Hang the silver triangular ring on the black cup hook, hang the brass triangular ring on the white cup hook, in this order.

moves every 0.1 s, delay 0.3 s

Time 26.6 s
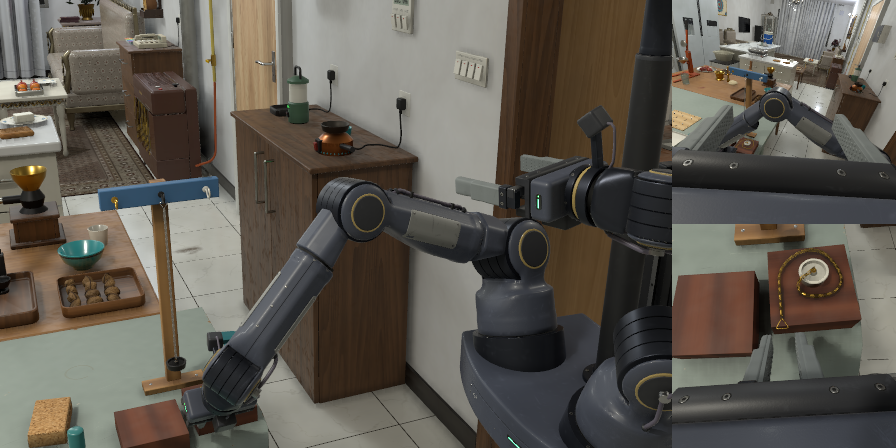C520 R440699539472574561591500542024e502602539 L544572487439507579579494561110e658577446

R500502503
R499504505
R498505506500499500500
R498504506
R499503505
R499502504
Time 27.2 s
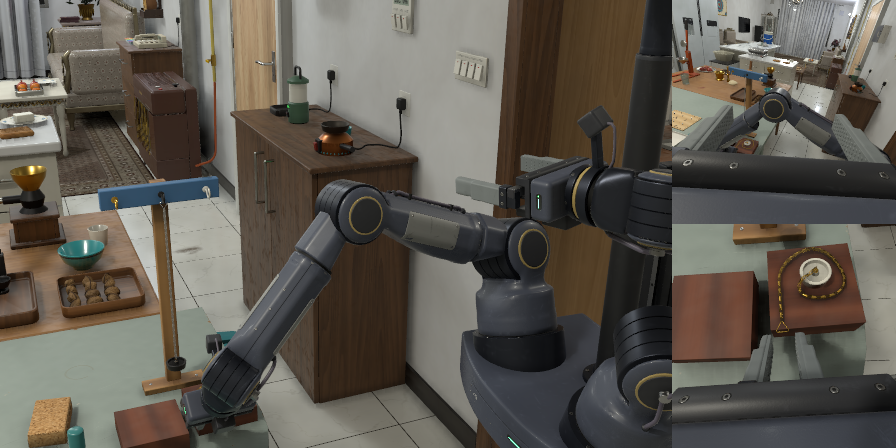C520 R440701541472575561591500542024e501604540 L544572487439507579579494561110e658577446

hold
hold
hold
R500500501500500500487
hold
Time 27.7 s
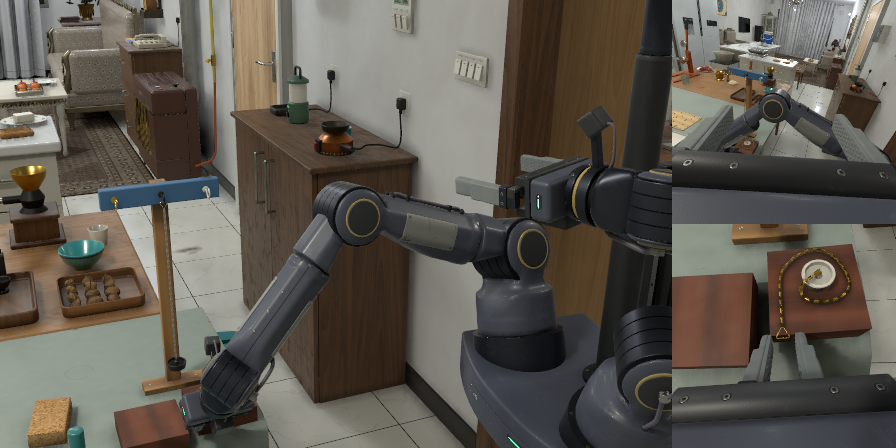C520 R439703542472574560591500542024e501604540 L544572487439507579579494561110e658577446

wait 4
R501500501500500500497
hold
hold
R501495500
R502489500
R502482502499497500500
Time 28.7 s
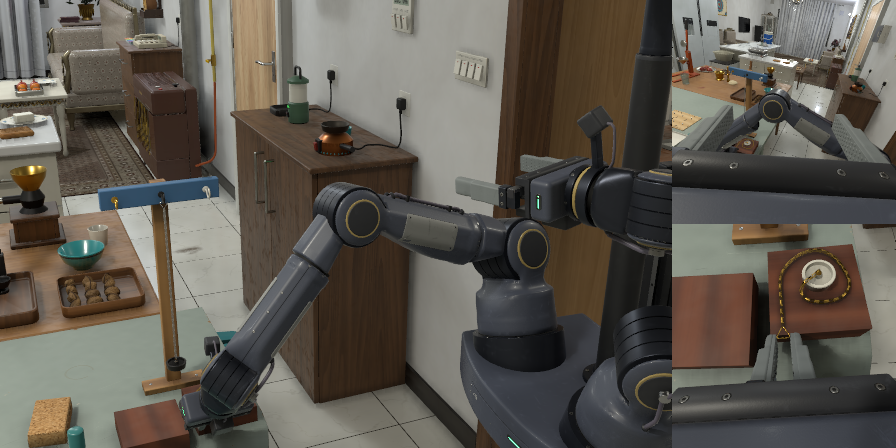C520 R439703542472574561591500542014e501604540 L544572487439507579579494561110e658577446

R502477505499494500500
R502469509499492500500e512468511
R502461512499490499500
R503456513499489499500
R503452514498488500500
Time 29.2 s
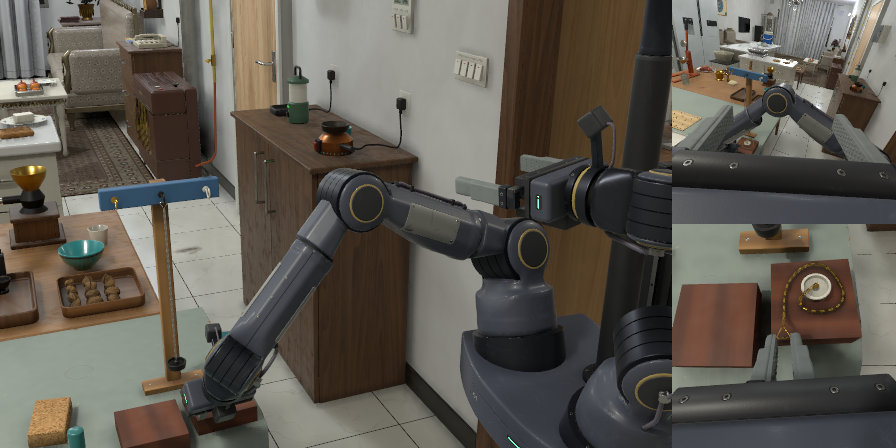C520 R439694544468575558588500548014e504593544 L544572487439507579579494561110e658577446

R503450514498487500500
R503451514499487499500
R503452514499487499500
R504450515499487499500
R504451514499487499500
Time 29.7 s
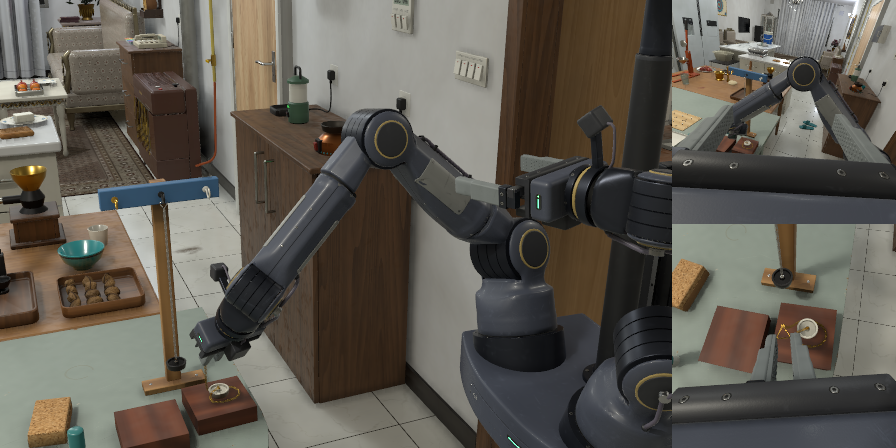C520 R441669550457577547574501567014e516572560 L544572487439507579579494561110e658577446

R504451514498487499500
R504453513498487499500
R503456512499488500500
R502464508499491500500
R501468506499493500500
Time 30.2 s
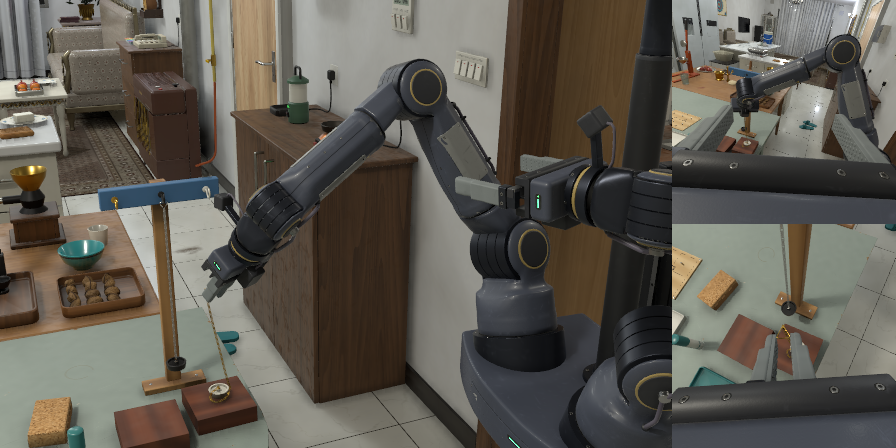C520 R442642558448579533555502583014e532559579 L544572487439507579579494561110e658577446

R501471504499494500500
R501473504500495500500
R501476507500496500500
R501479511499496500500
R500481514499497500500
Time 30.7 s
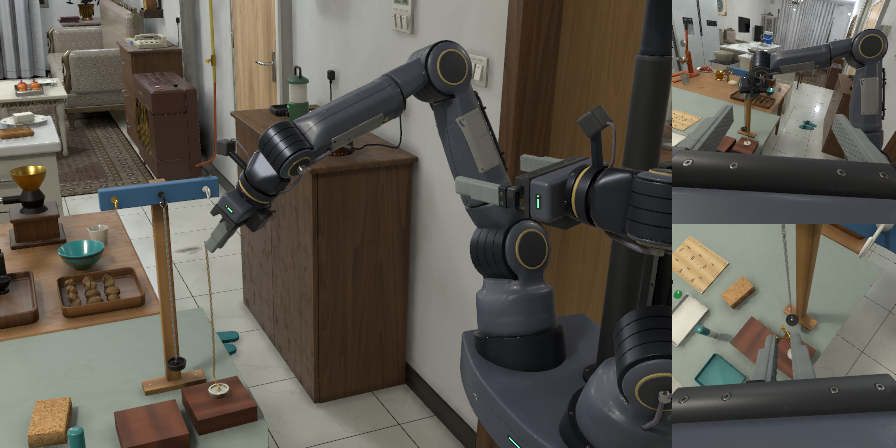C520 R443624561443579523542503591014e541556587 L544572487439507579579494561110e658577446

R500482515500497500500
R501483515500497500500
R501483516500497500500
R501482516500497500500
R500483516500497500500
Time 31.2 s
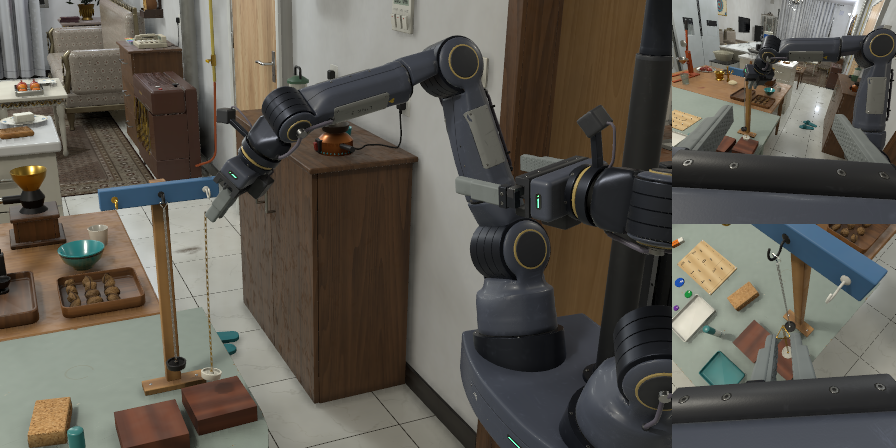C520 R443613568442579519535504594014e546555592 L544572487439507579579494561110e658577446

R498487517499498500500
R497491518
R496497515
R497501511
R498505506
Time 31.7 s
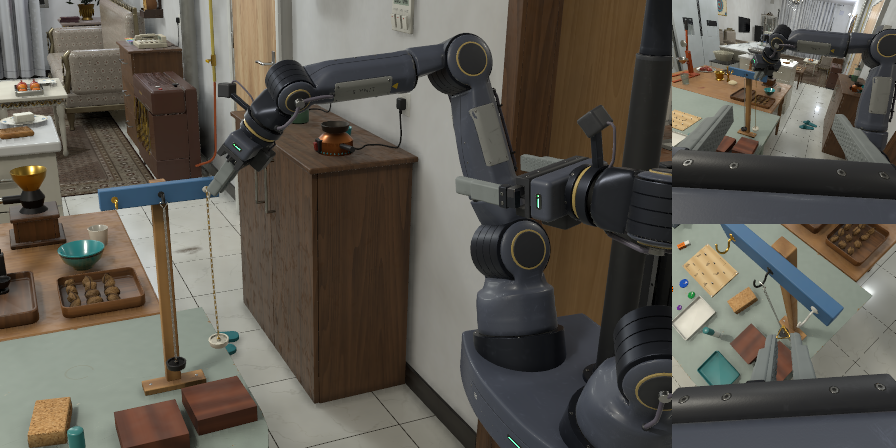C520 R442605576442580515531504595014e550555595 L544572487439507579579494561110e658577446

R500506503
hold
R501500500
hold
R501500500500499500500
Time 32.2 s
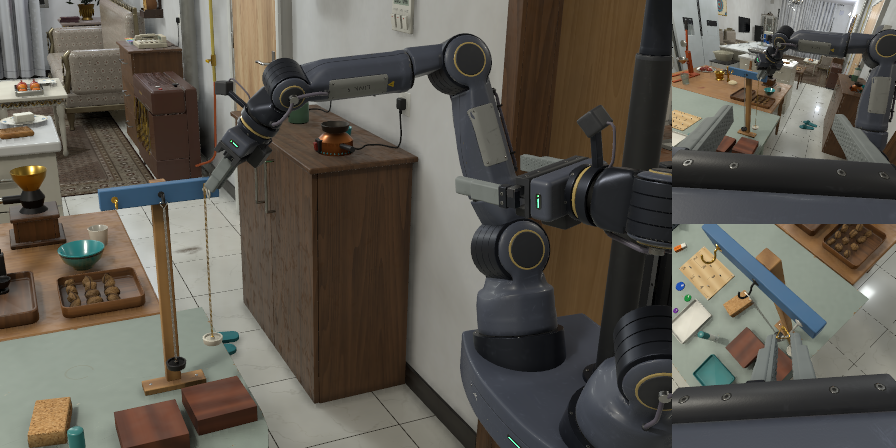C520 R441607581442580515531504595014e549555596 L544572487439507579579494561110e658577446

hold
hold
R501499500
hold
hold
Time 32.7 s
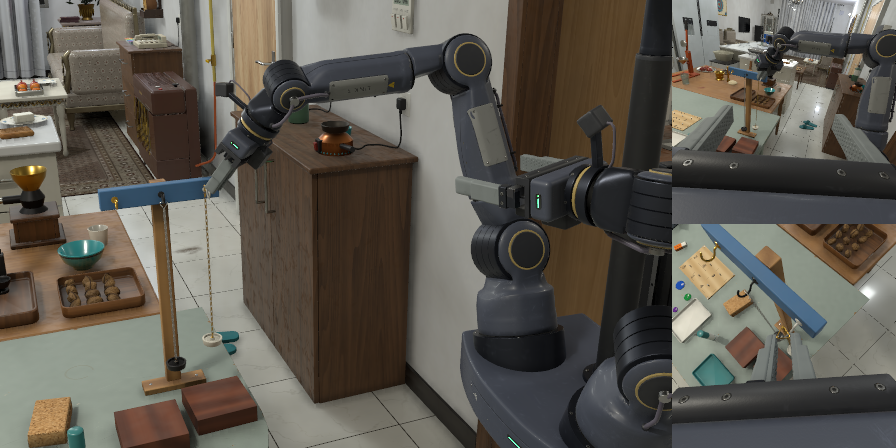C520 R441607581442580515530504595014e550555596 L544572487439507579579494561110e658577446

hold
hold
hold
hold
hold
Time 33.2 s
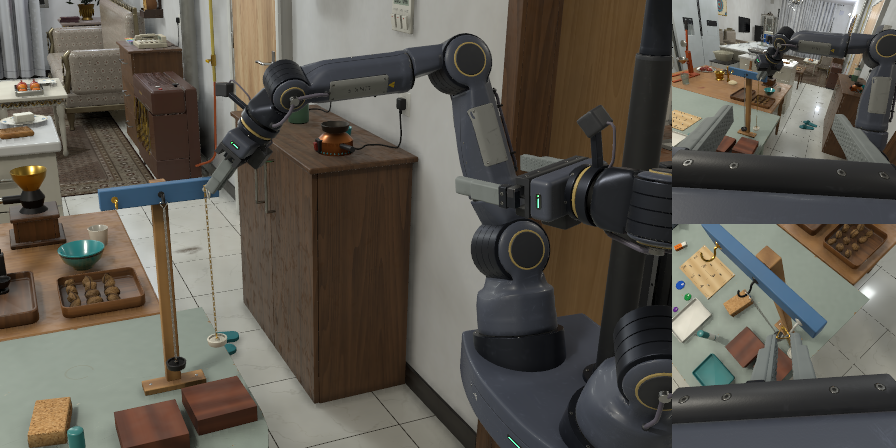C520 R441607581442580515530504595014e550555596 L544572487439507579579494561110e658577446

hold
hold
hold
hold
hold
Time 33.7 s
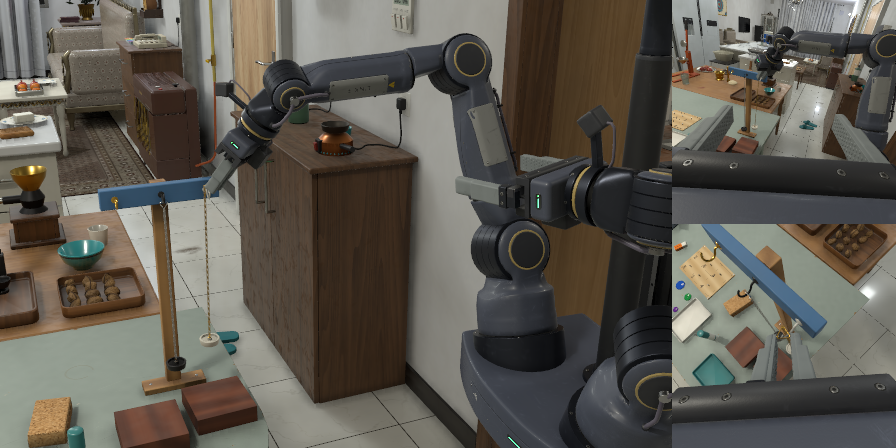C520 R441607581442580515530504595014e550555596 L544572487439507579579494561110e658577446

hold
hold
hold
hold
hold
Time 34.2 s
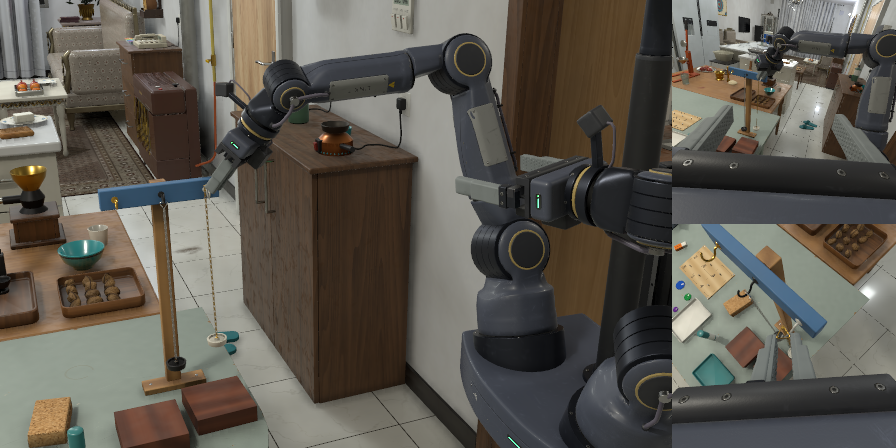C520 R441607581442580515530504595014e550555596 L544572487439507579579494561110e658577446

hold
hold
R501501500500500501500
R501502499501500502500
R501503499
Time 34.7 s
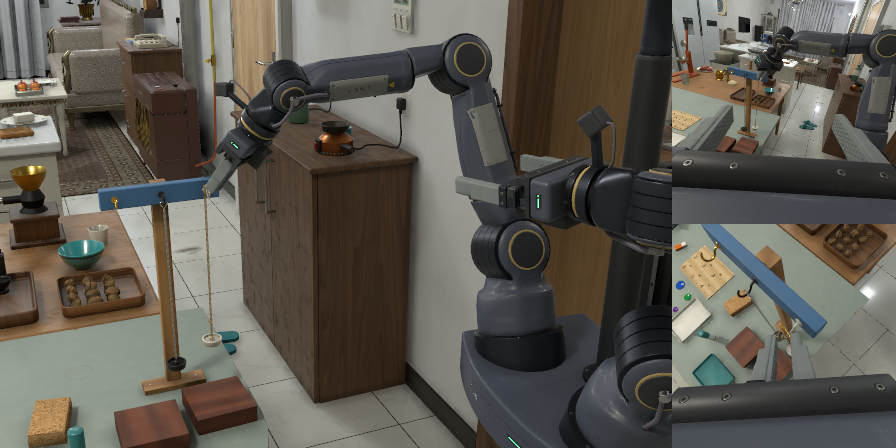C520 R441607581442580515530504595014e550555596 L544572487439507579579494561110e658577446

R501503499
R501504499
R502503499
R502503499502500501500
R501502499504500502500
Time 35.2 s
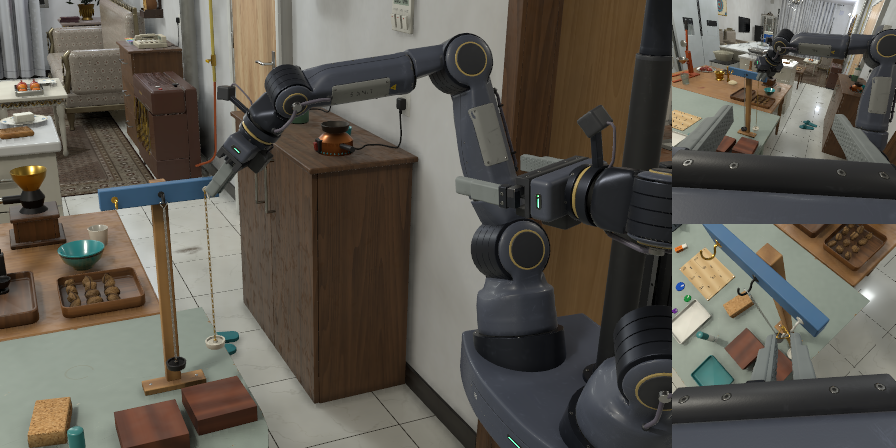C520 R441609580440579516530504595014e550555596 L544572487439507579579494561110e658577446

R501502500507500503500
R501502501509499504500
R501501501510496503500
R501501501511493503500
R501501502512492503500
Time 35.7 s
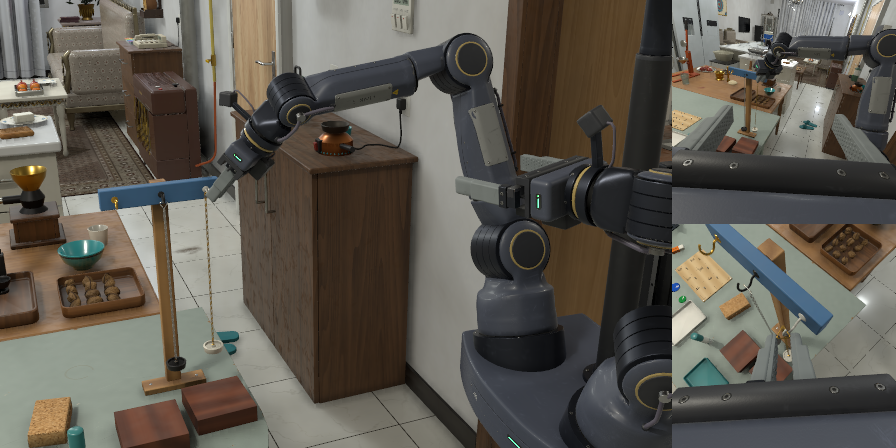C520 R441610580438575522530497595014e550554595 L544572487439507579579494561110e658577446

R500501502512492502500
R500501502512492502500
R500501502512492502500
R501500502512492501500
R501500502513492501500
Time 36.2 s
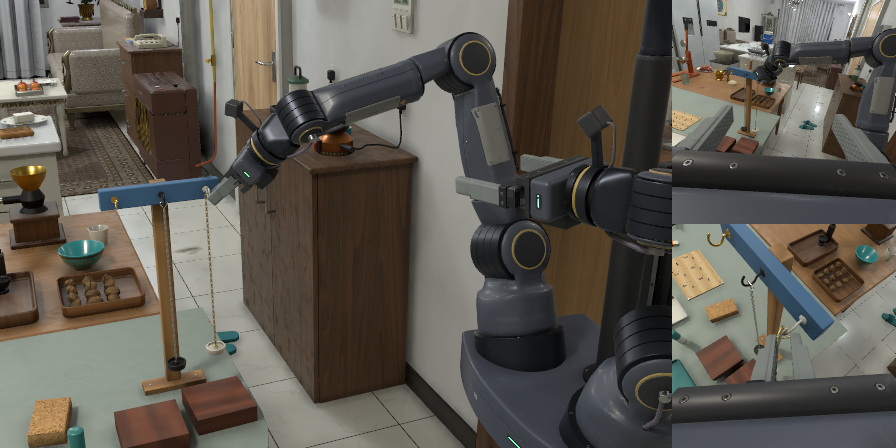C520 R441611580431566528517477596014e551554595 L544572487439507579579494561110e658577446

R500501502513493501500
R500501502513493500500
R500501502513493500500
R501500502512493500500
R501500502513493499500
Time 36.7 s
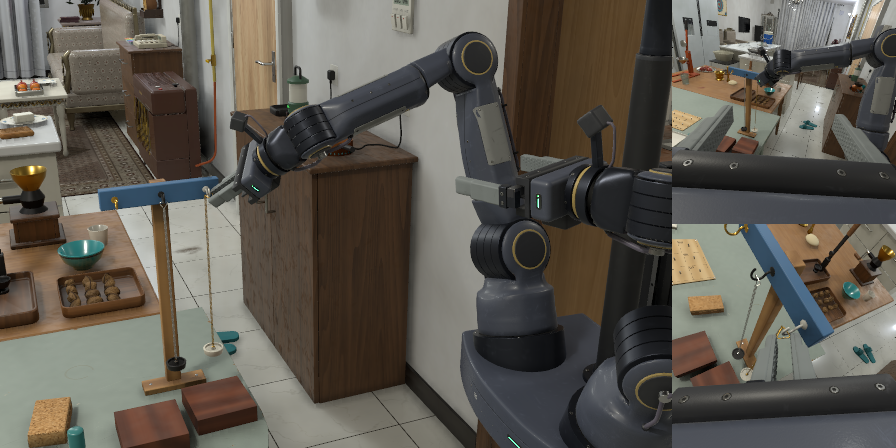C520 R441612581425558533504455589014e552554595 L544572487439507579579494561110e658577446

R500499502513494499500
R500500502513494499500
R500500502514494499500
R500499502513495498500
R500499502513495498500
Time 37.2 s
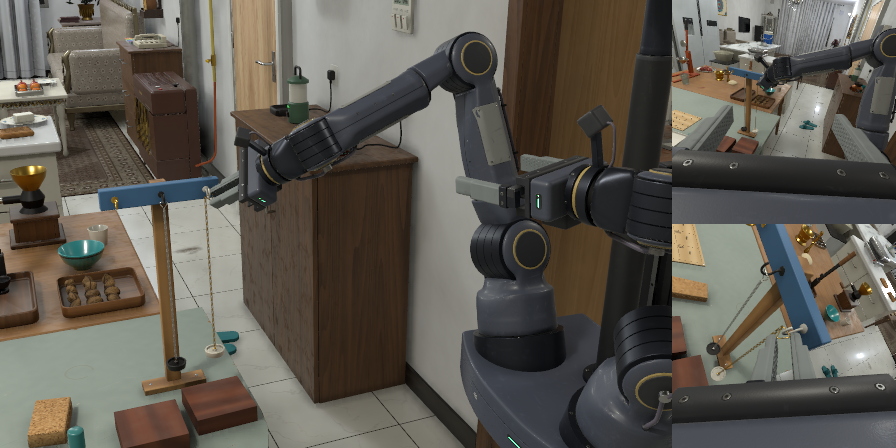C520 R441612582422551536494437577014e551554595 L544572487439507579579494561110e658577446

R500499503514495498500
R500499503514496498500
R500499502513496498500
R500499502514496497500
R500499502514497497500
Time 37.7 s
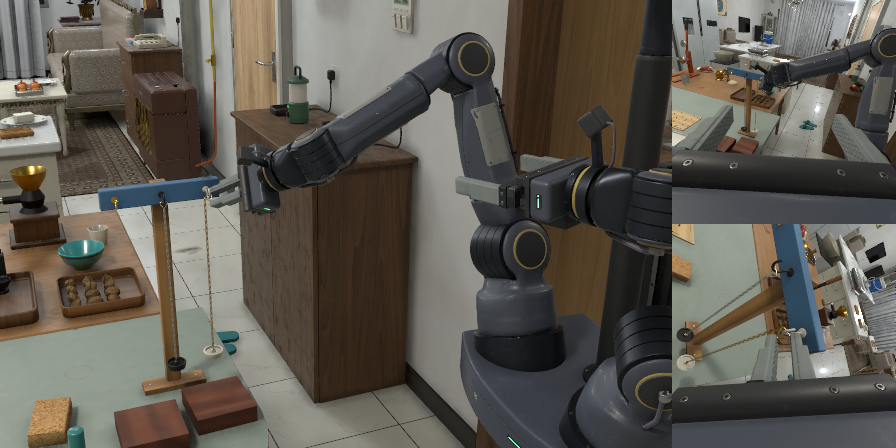C520 R440612583419543540483418555014e550554594 L544572487439507579579494561110e658577446

R501499502514498497500
R500498502514498497500
R500498502512498497500
R500500501508499498500
R500502500
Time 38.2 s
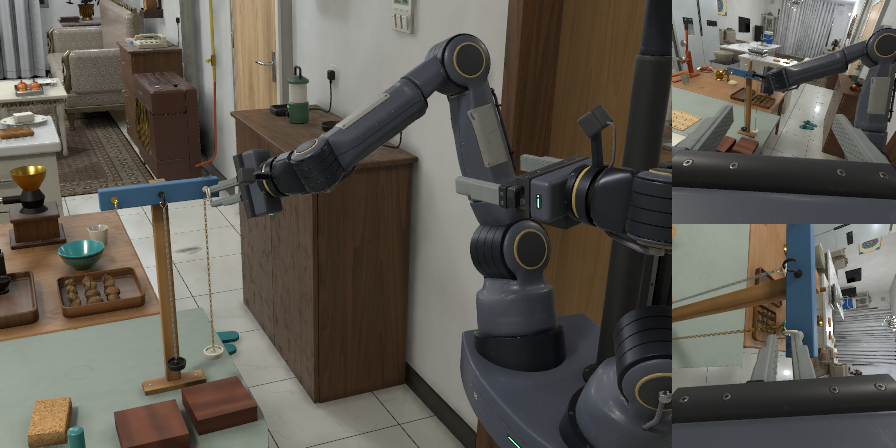C520 R440612584419536546476408530014e547555592 L544572487439507579579494561110e658577446

hold
R501500500
hold
hold
hold
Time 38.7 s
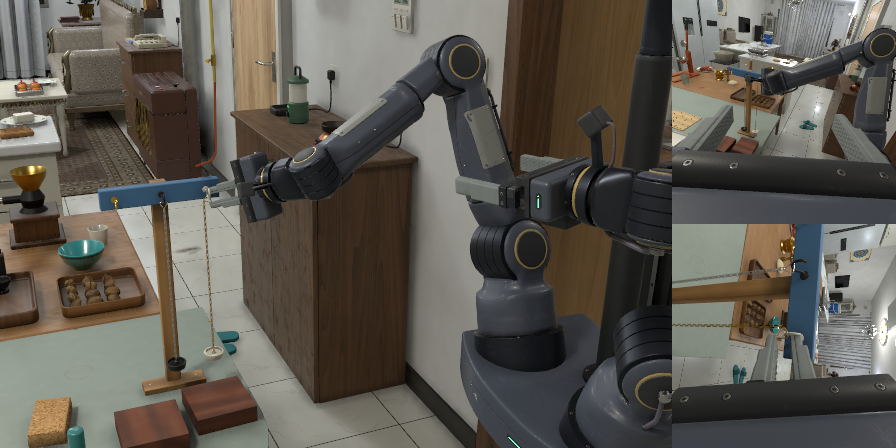C520 R440612584419534548473406520014e546555591 L544572487439507579579494561110e658577446

hold
hold
hold
hold
hold
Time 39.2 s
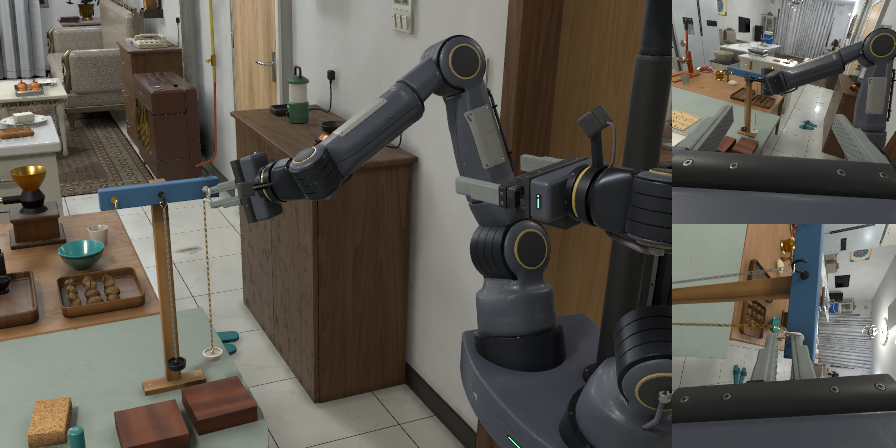C520 R440612584419534548473406520014e546555591 L544572487439507579579494561110e658577446

hold
hold
hold
hold
hold
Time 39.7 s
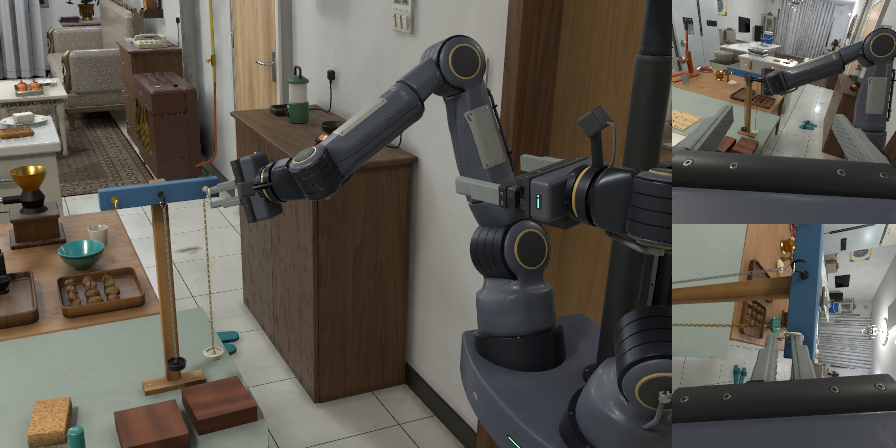C520 R440612584419534548473406520014e546555591 L544572487439507579579494561110e658577446

R501500501500499500510
hold
R501499501500500500500
hold
hold
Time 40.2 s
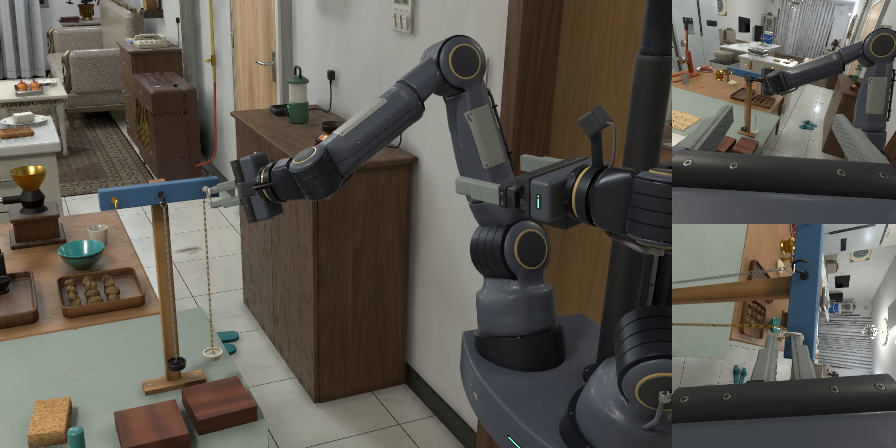C520 R440613584419534548473406520014e546555591 L544572487439507579579494561110e658577446

hold
hold
hold
hold
R503499499
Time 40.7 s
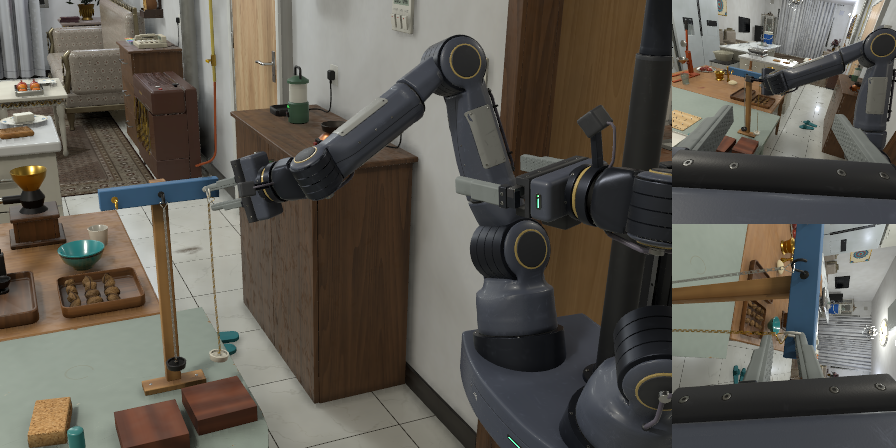C520 R440612584419534548473406520024e546555591 L544572487439507579579494561110e658577446

R506497497
R510495495
R513495494
R516494491
R519492489
